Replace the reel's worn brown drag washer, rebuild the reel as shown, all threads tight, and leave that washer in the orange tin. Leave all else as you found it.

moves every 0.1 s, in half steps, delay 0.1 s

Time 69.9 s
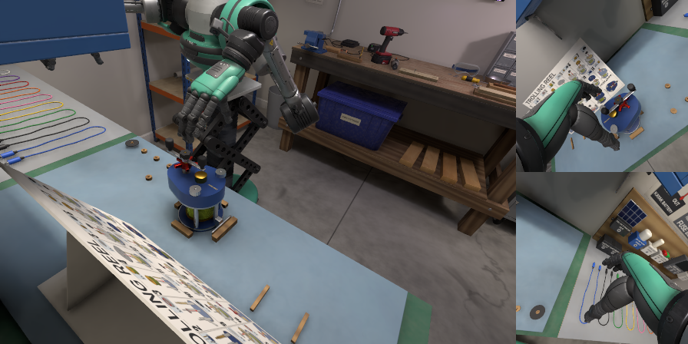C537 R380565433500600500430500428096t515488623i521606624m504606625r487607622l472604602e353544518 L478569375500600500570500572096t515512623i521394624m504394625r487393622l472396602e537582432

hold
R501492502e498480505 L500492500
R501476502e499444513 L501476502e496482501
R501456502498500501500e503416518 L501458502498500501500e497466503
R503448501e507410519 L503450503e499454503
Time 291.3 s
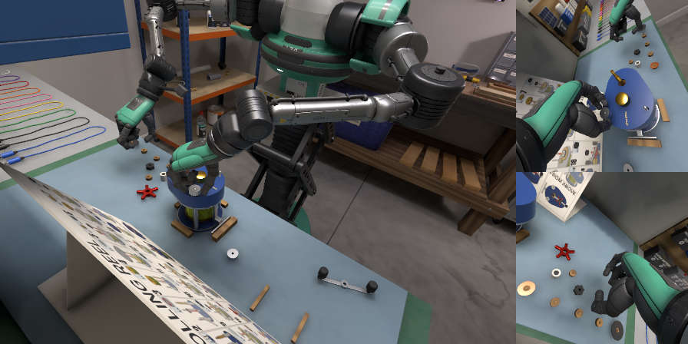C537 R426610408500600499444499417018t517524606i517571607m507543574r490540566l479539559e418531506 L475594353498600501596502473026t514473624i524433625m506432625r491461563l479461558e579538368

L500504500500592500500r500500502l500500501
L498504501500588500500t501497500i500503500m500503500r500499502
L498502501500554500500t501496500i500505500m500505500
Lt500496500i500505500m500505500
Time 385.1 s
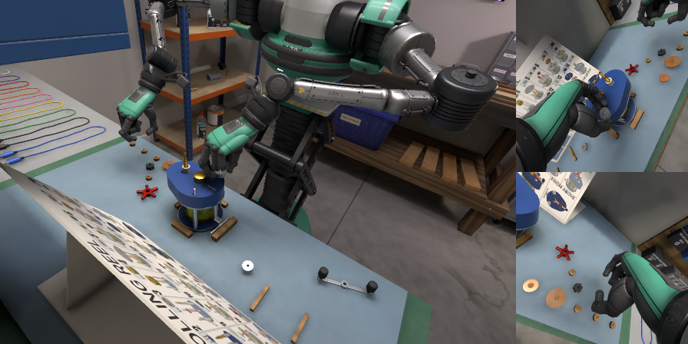C537 R427605410500600500444500417018t517524606i517570608m507543574r490541566l479539559e418529508 L486594370497600499587503549026t515474625i524433625m506432626r490460563l478461558e594538369

L497502499499386498500r500500502e404524501
L497504499499380498500r500500502l500500501
L498504501497378497500
L499504503499394496500t500495500i500504500m500505500e395530529
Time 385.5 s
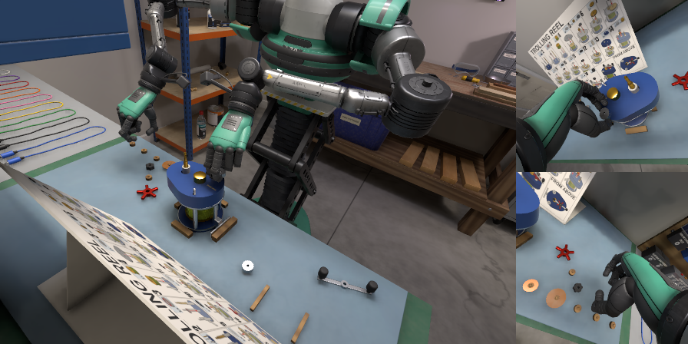C537 R427605410500600500444500417018t517524606i517570608m507543574r490541566l479539559e418529508 L486594369498600498521503598027t515474625i524432625m506432626r490460566l479461559e577544369

L501504502499438496500t500494500i500505500m500506500
L503502501499478496500i500505500m500506500
L503500501t500498499i500501500m500501499
L503500501499514498500t500494498i499501499m500503498r500500498l500500499
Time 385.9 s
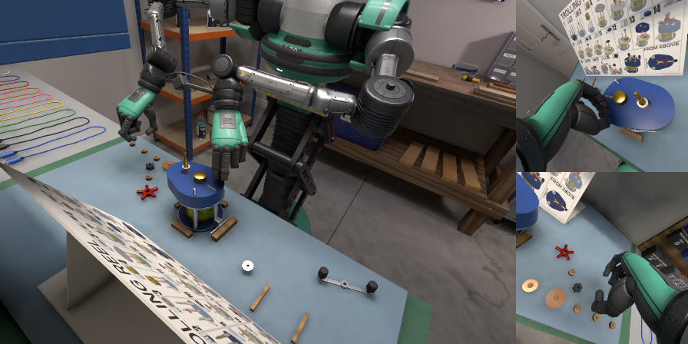C537 R427605410500600500444500417018t517524606i517570608m507543574r490541566l479539559e418529508 L486595370500600497482503598018t515470625i524437625m506437626r490460566l479461560e564548373

L500500500502560499500t500489497i499503499m500505497r500500497l501500497
L502500499502600499500t500489496i499504498m500506497r500500497e592468472
L504500500500618500500t500488497i500504499m500507498r500500497l501499497
L504500500501622502500r500500497
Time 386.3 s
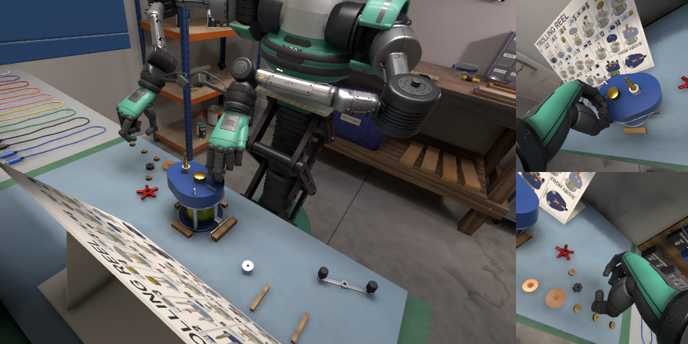C537 R427605410500600500444500417018t517524606i517570608m507543574r490541566l479539559e418529508 L486595370499600497532503595016t516469624i523438624m506437625r490460563l479461557e573545370

L502500499503620501500t499489497r500500497l500500498
L502500499503614501500r500500497l500500498e570460498
L502500499501600502500l500500498
L501500497501586504500r500499497l500499498
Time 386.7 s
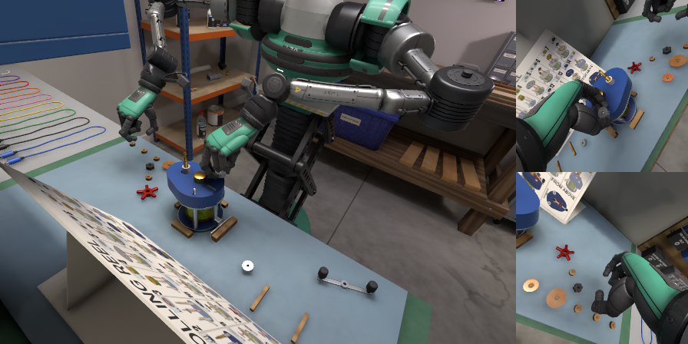C537 R427605410500600500444500417018t517524606i517570608m507543574r490541566l479539559e418529508 L486595370499600499592502538016t517468624i524438625m506437625r490460559l479460554e592538368

L501500497503578501500
L499500496503578501500
L499500496503578501500t498489497i499504499r500499499l500499498
L499498498503580501500
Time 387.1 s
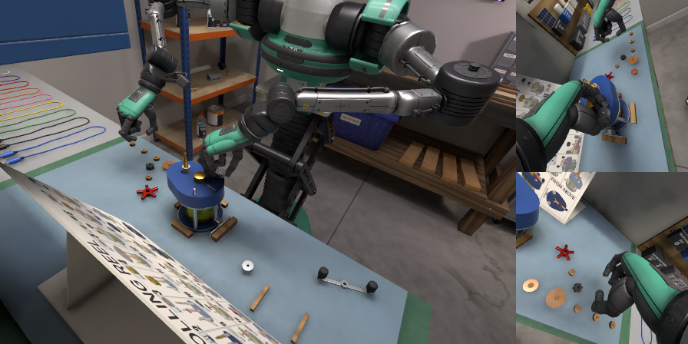C537 R427605410500600500444500417018t517524606i517570608m507543574r490541566l479539559e418529508 L486595370498600500598502481016t517468624i524438625m506438625r490459557l479459552e594535368

L499500498501592502500
L499500496503608501500t497489497r499499499
L499498496503618501500
L497498499503618501500t497491497m500506498
